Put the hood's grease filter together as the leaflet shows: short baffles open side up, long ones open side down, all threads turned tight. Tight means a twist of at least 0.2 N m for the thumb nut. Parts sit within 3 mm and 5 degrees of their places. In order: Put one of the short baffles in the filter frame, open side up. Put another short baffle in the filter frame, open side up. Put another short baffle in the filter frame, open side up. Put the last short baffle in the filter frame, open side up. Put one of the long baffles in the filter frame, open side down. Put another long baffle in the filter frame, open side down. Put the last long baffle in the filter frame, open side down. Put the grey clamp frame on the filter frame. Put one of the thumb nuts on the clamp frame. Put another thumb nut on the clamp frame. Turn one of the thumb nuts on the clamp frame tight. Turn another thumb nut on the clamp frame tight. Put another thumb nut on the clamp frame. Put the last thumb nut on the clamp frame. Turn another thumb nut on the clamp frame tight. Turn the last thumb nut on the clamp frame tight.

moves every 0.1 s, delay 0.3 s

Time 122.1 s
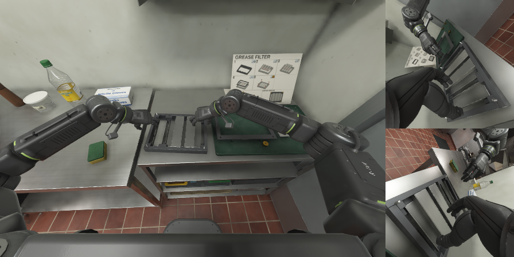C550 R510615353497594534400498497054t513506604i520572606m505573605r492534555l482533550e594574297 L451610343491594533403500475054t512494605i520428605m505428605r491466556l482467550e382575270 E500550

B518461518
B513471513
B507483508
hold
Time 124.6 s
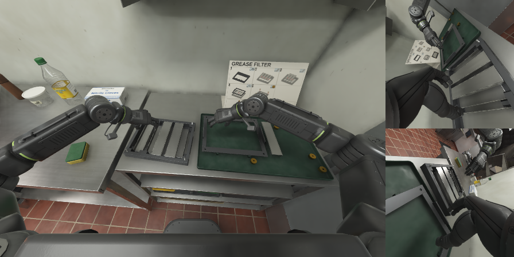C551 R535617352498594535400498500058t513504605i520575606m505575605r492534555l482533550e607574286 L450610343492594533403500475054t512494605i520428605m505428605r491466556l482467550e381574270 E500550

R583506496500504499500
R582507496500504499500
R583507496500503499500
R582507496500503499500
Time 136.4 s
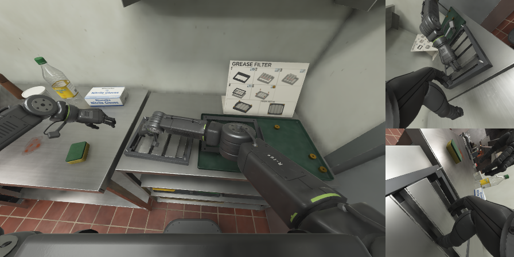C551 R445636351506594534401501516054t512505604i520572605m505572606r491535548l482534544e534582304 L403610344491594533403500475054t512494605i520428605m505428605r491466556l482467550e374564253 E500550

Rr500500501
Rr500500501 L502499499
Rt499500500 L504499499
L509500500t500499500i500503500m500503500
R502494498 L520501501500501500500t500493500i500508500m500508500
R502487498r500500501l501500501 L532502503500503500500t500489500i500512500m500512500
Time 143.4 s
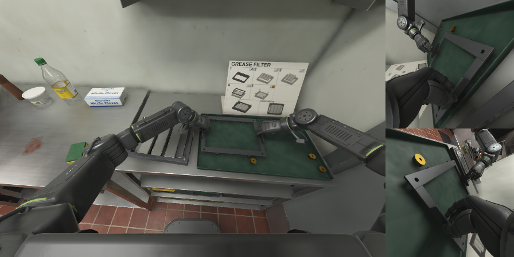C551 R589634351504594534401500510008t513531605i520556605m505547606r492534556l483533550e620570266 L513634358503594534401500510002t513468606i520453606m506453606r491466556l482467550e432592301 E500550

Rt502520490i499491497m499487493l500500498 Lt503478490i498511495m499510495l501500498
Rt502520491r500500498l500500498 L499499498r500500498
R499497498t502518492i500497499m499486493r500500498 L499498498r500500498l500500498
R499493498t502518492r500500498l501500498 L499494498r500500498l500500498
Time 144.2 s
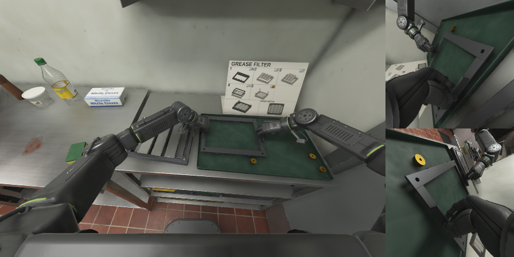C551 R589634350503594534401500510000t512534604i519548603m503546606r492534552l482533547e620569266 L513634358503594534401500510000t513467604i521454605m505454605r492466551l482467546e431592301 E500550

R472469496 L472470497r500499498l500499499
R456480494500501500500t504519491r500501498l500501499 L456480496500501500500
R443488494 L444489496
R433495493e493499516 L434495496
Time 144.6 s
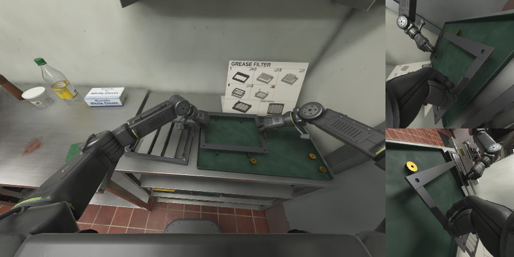C551 R587625350504594534401500510000t511534604i519547603m502546606r492534550l482533545e621567265 L511625358503594534401500510000t513467604i521454605m505454605r492466549l482466544e429589302 E500550

R428497492500502501500m502485492r499501499l500501499e490502520 L429497496500501500500
R425498491e486503526 L425498495500502500500
R423498490501502501500 L424499495
R422498490t501519492m498487493r500501499 L423499495500502500500
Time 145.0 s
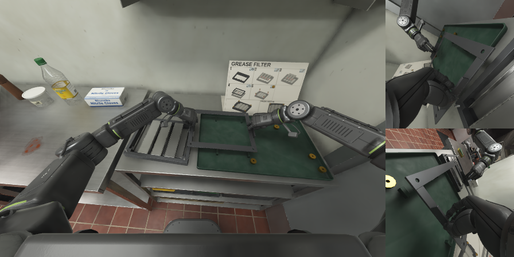C551 R570621349504594534401501511000t511534604i519547603m502546606r492534548l482534544e621566267 L495621357504594534401500511000t513467604i521454605m505454605r492465548l482465543e418587298 E500550

R422498491501502501500 L423499495
R422498491 L423499495500502500500e464488473
R423498491500502501500 L424500495e468487474
R426498491 L427499495
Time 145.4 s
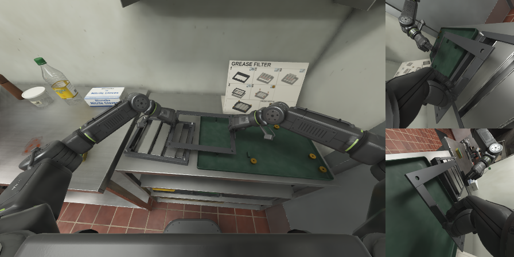C551 R547621347505594534401500513000t514534604i519547603m506546606r491535547l482535543e617567274 L472621356505594534401500513000t513467604i521455605m505454605r492465548l482465543e403585290 E500550

R428498491500502501500 L429499496500501501500
R429499492 L430499495
R432500492e452512534 L432500496500502500500
R442503493 L443504496
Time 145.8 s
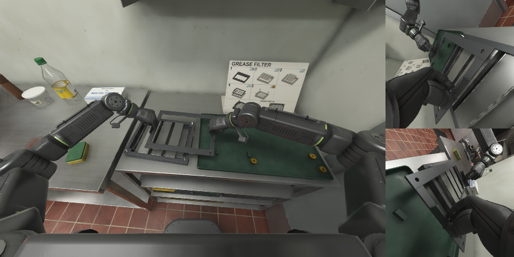C551 R524621345505594534401500514000t512534604i519547603m504546606r492536547l482535543e608570286 L448621355505594534401500514000t513467604i521455605m505454605r492465548l482465543e392582281 E500550

R456506494501501500500 L456508497t502478490i496511495r500499499l500500499
R474508495 L474509497
R488508497 L488509498
R496506498i499498499m500486492
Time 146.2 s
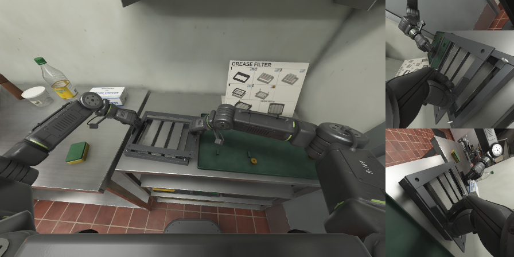C551 R505622343505594534401500515000t512534604i519547603m504546606r492536547l482535543e594574296 L430621355506594534401500516000t513467604i521455605m505454605r492465548l482465543e386579275 E500550

hold
hold
hold
hold
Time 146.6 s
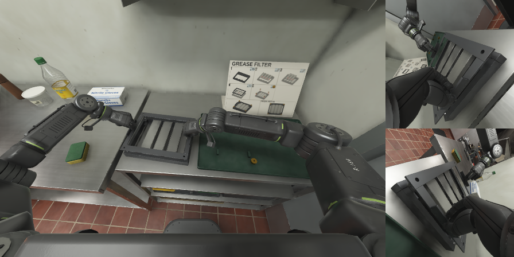C551 R499624342505594534401500516000t512534604i519547603m504546606r492536547l482535543e589577299 L423624354506594534401500516000t512467604i518454605m505454605r492464547l482465542e386579273 E500550

hold
R502500499 L503500498
R503501499499500501500 L504501498499500501500
R504502499 L504502497
R503502499 L504502498
R502503499 L503503498
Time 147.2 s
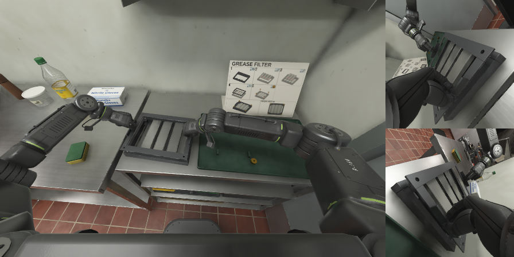C551 R498625342505594534401500516000t512534604i518547603m505546606r492536547l482535543e589577299 L423625354506594534401500516000t512467604i518454605m505454605r492464547l482465542e386579273 E500550

R501504499 L502503498
R501505499 L501504498
R501505499 L501505498
hold
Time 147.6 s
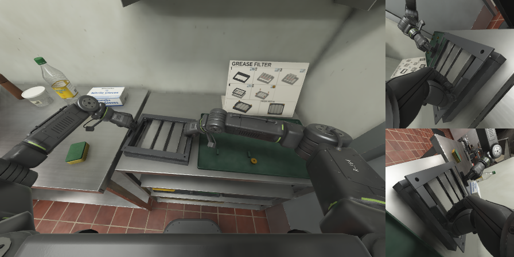C551 R499626342505594533401499516000t512534604i518547603m505546606r492536547l482535543e589577298 L424626354505594533401500516000t512467604i518454605m505454605r492464547l482465542e386580274 E500550

hold
hold
L501499499
hold
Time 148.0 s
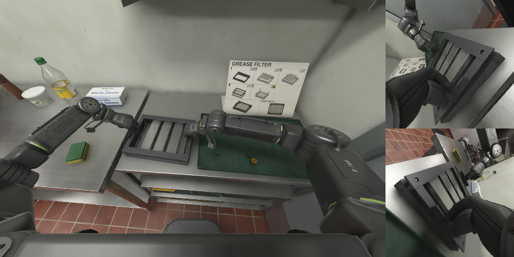C551 R499628342505594533401499516000t512534604i518547603m505546606r492536547l482535543e589578298 L424628354505594533401500516000t512467604i518454605m505454605r492464547l482465542e386580273 E500550

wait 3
R502499498 L502498498t502478490i499510496
L503498498
R503500498
hold
R502499499
hold
hold
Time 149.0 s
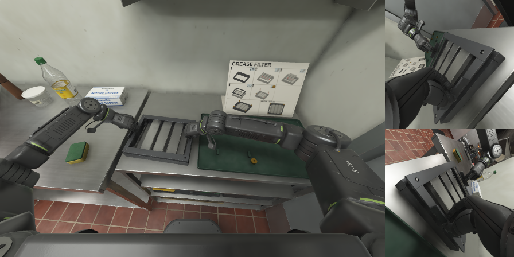C551 R500628342505594533401499516000t513534604i518547603m505546606r492536547l482535543e590578298 L424628354505594533401500516000t512467604i518454605m505454605r492464547l482465542e387580273 E500550

hold
R501499499
R501502499 L501502499
R501505498 L501505499
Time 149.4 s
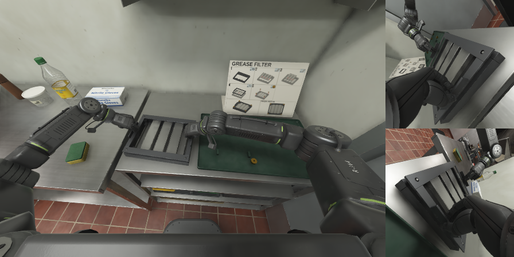C551 R500628342505594533401499516000t513534604i518547603m505546606r492536547l482535543e590578298 L425628354505594533401500516000t512467604i518454605m505454605r492464547l482465542e386581273 E500550

R500508498 L501508498
R500509498500500499500t501514494i500499500m500489494 L501508498t501483493i499508497m500507496
R501507499t500505498m500496498 L501506498t500494498i500503499m500502499
Rt500499500i500501500m499500500 Lt500501500i500499500m500499500
Rm498501500 L502500499t500501500i500499500m500499500
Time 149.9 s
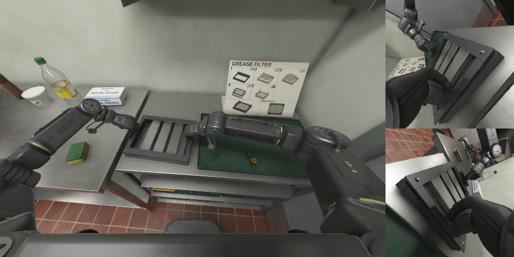C551 R500629342505594533401499516000t513534604i518547603m505546606r492536547l482535543e590579297 L424629354505594533401500516000t512467604i518454605m505454605r492464547l482465542e387581274 E500550

Rt500499500i500503500m499502500 Lt500502500i500498500m500498500
R501500499t500498500m500503500 Lt500502500i500498500m500498500
Rt500493500i500507501m500507499r500499501l500500501 Lt500506500i500494500m500494500r500500501l500500501
Rt500487500i501514502m500513499r500498503l501498502 Lt501511500i500489500m500489500r500502503l501502502
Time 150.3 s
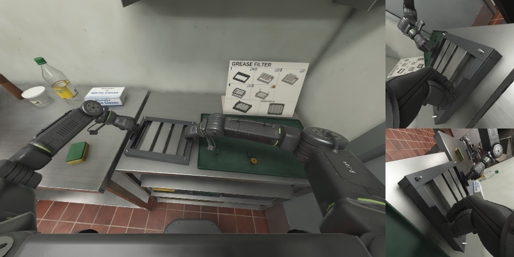C551 R500631342505594533401500515003t513532604i518548603m505547606r492536547l482535543e589580298 L425631354505594533401500516003t511468605i518453605m505453605r492464547l482465542e387582273 E500550

Ri501513502r500499505l500498504 Lt501511500i501489500m500489500r500501505l500501503
Rm500507500r500499504l500499503 Lr500501503l501502504
Ri501502501l500500502 Lr500500502l500501505
Ri501499500r500500502l500500501 Li501499500m501499500r500500502
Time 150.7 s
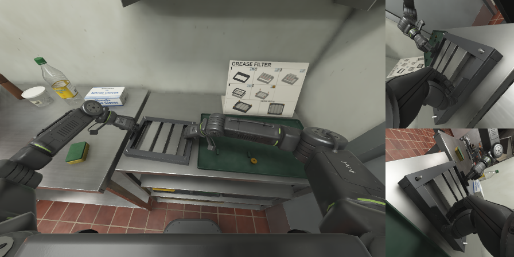C551 R500631342505594533401500516011t513528604i518553603m505552606r492535547l482535543e589580298 L425631354505594533401500516010t511472605i518449605m505449605r492464547l481465543e387582274 E500550

Ri500497500l500500501
Ri500497500r500500502l500500501 Lr500500502
R501498499m501500500r500500502l501500501 L501498499r500500502l501500501
R501495499l501500501 L501494499
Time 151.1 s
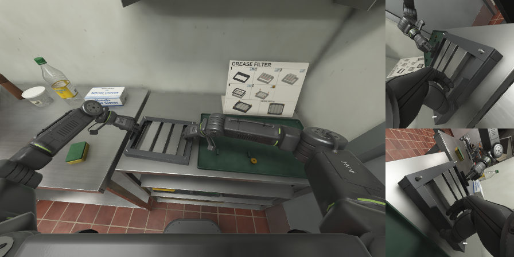C551 R500631342505594533401500516031t513518604i520563605m505561605r492534552l482533547e589580298 L425631354505594533401500516029t512482605i520440605m505440605r492466552l482468549e387582274 E500550

R501489499r500500502l500500501 L501487499r500500502
R501480499l500500501 L500475499e496488502
R501472499l500500501 L500465499
R501467498 L501466498
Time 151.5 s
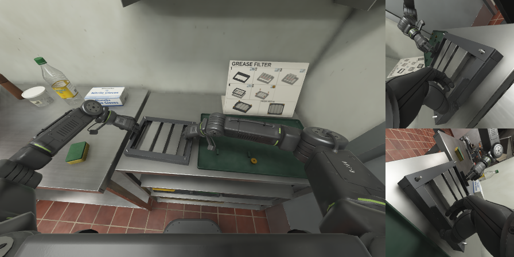C551 R500631342505594533401500516030t513518604i520560605m506561605r492534554l482533548e589580298 L425631354505594533401500516030t512482605i520440605m506440605r492466554l482468550e387582274 E500550

R501465498 L501474498
R500469498l500500501 L501484498
R500475499 L501492499
hold
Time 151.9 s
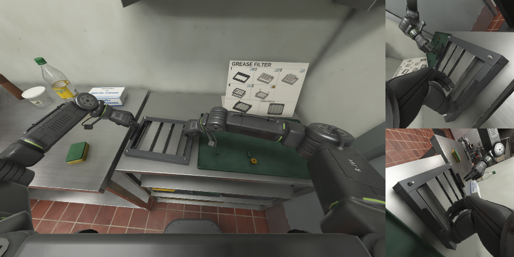C551 R500623342505594533401500516030t513518604i520560605m506561605r492534556l482533549e590577298 L425622354505594533401499516030t512482605i520440605m506440605r492466555l482468550e385578274 E500550

R501491499
hold
hold
hold
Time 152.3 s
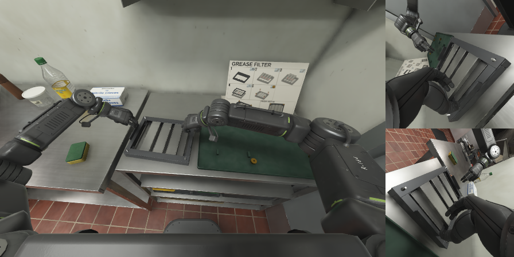C551 R500616342506594533401500516030t513518604i520560605m506561605r492534556l482533550e590573300 L425619354505594533401500516030t512482605i520440605m506440605r492466555l482468550e385577274 E500550

R501500499
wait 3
R501500499
hold
hold
B499499496
B498498485
B495496469
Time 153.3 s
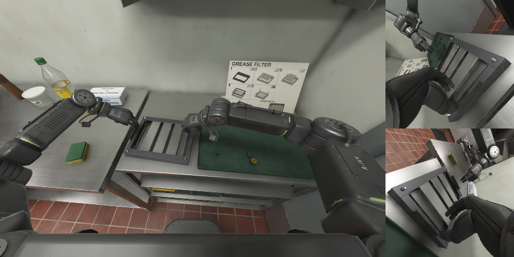C551 R500615342505594533401500516030t513518604i520560605m506561605r492534556l482533550e590572300 L425619354505594533401500516030t512482605i520440605m506440605r492466555l482468550e385577274 E500550

B492494454
R503499499500500501500 B489491441
R502499498 B488490432
B488490428
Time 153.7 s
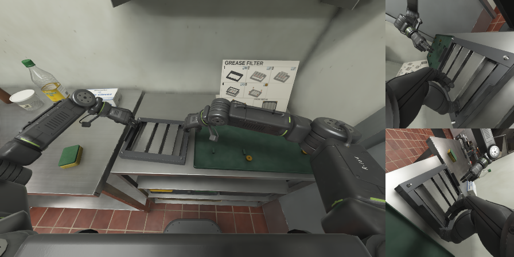C551 R500615342506594533401501516030t513518604i520560605m506561605r492534556l482533550e590572301 L425619354505594533401500516030t512482605i520440605m506440605r492466555l482468550e384577272 E500550

B488491428
B488491432
B489492440
B492493452
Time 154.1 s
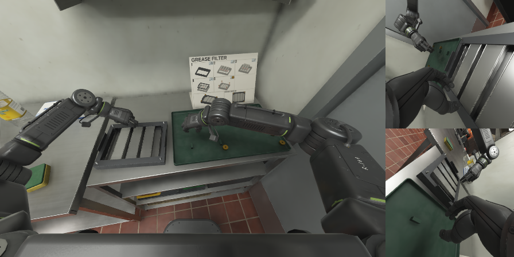C551 R500615342505594533401500516030t513518604i520560605m506561605r492534556l482533550e587573302 L425619354505594533401499516030t512482605i520440605m506440605r492466555l482468550e382577271 E500550

B494495466
B497497482
hold
hold
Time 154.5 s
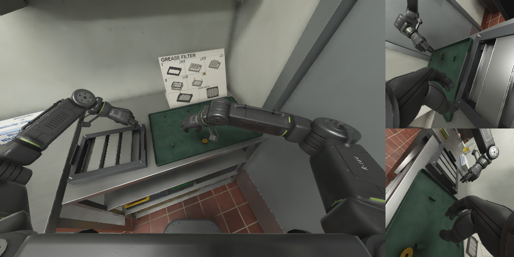C550 R500615342505594533401499516030t513518604i520560605m506561605r492534556l482533550e590573300 L424619354505594533401499516030t512482605i520440605m506440605r492466555l482468550e384577274 E500550

hold
hold
hold
hold
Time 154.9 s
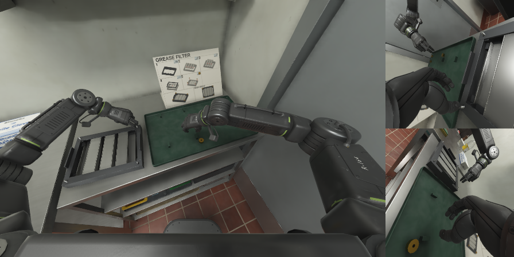C551 R500615342505594533401500516030t513518604i520560605m506561605r492534556l482533550e591573299 L425619354505594533401500516030t512482605i520440605m506440605r492466555l482468550e385577274 E500550

hold
hold
R509500502499503501500t500499500i500502500m500501500 L510500498498497501500t500501500i500499500m500499500
R521501505497507501500t500494500i500506500m500506500 L521500498495494503500t500506500i500494500m500494500
R540504511495514502500 L539501496491489506500
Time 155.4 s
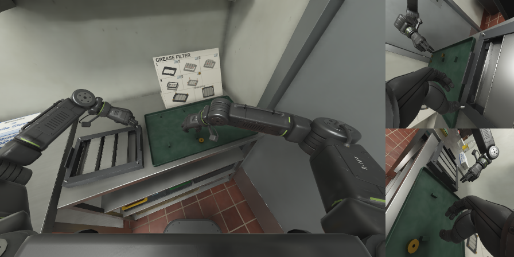C551 R500615342505594533401500516030t513518604i520560605m506561605r492534556l482533550e590573300 L425619354505594533401500516030t512482605i520440605m506440605r492466555l482468550e385577274 E500550

R557506517493520503500 L553502496487484508500i500495500
R572507523491526504500 L567502495485480509500
R581508526490529505500 L575503495484477510500e528500536
R584509526490531505500 L579503494485474509500e531496538
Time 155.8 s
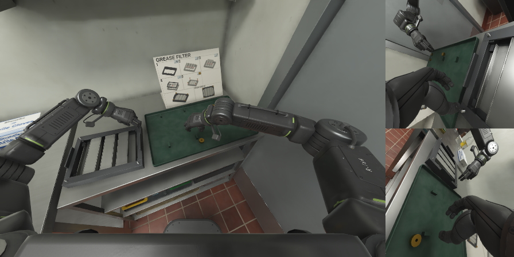C551 R505616344506595530402499521038t513514604i520565605m506565605r492534556l482533550e594573298 L429619354501596529401498511038t512486605i520435605m506435605r492466555l482468550e386577275 E500550

R583508526491530505500 L579504494489473507500
R581509524492530505500 L577504493493472505500
R580508524493529505500e521493478 L574504492496473503500
R579508524494530505500 L574504492498473500500
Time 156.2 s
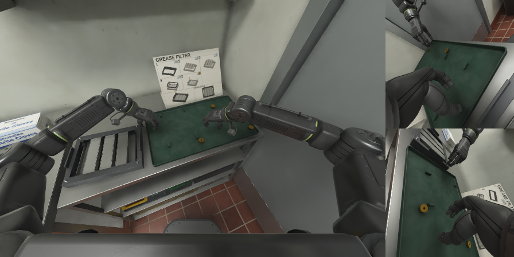C551 R527618351508598518413498549041t513512604i520566605m506567605r492534556l482533550e605572289 L450621352486598511401487490041t512488605i520433605m506434605r492466555l482468550e393577285 E500550

R579508524495530506500 L575503492500472497500
R580509524495530506500 L577504491502472493500
R578511523496529505500 L577504491504472489500
R563515518497523504500 L574506491505473487500
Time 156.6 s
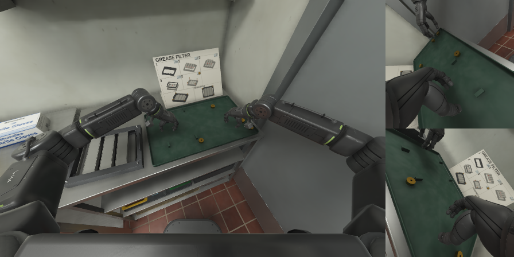C551 R549621358507599508430499571041t513512604i520566605m506567605r492534556l482533550e612570281 L470622350480598500408481466041t512488605i520433605m506434605r492466555l482468550e404579294 E500550

R544519512498517502500 L567508491506476486500
R524519507 L551512493505481488500e533521501
R510516503500505500500 L534516494503487491500
L518517497
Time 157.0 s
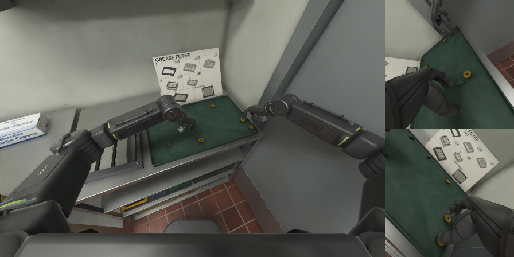C551 R576625366501600501458500591041t513512604i520566605m506567605r492534556l482533550e615570276 L497624347488599497423489437042t512488605i520433605m506434605r492466555l482468550e418585299 E500550

R499505499 L508516497
hold
L500505499501499500500
L499502499
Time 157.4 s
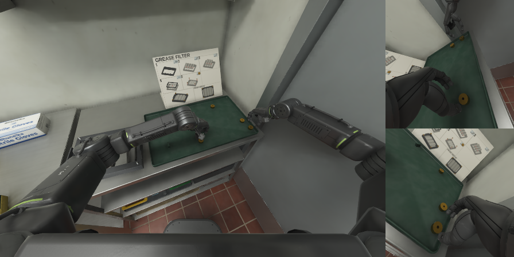C551 R582631368500600500466500594041t513512604i520566605m506567605r492534556l482533550e614572276 L511628345499600499434499425042t512488605i520433605m506434605r492466555l482468550e426591299 E500550

hold
hold
hold
hold
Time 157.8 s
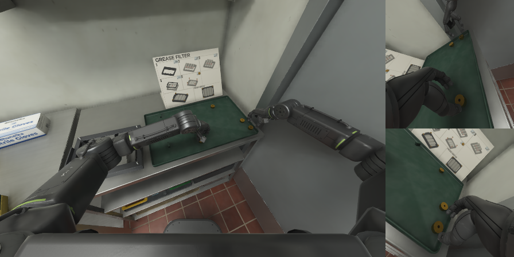C551 R582631368500600500466500594041t513512604i520566605m506567605r492534556l482533550e614572276 L512631345500600500435500424042t512488605i520433605m506434605r492466555l482468550e427593299 E500550

hold
R498498499 L498499499
L497499499
R497497499
R498498499
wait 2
R499504498 L498504499
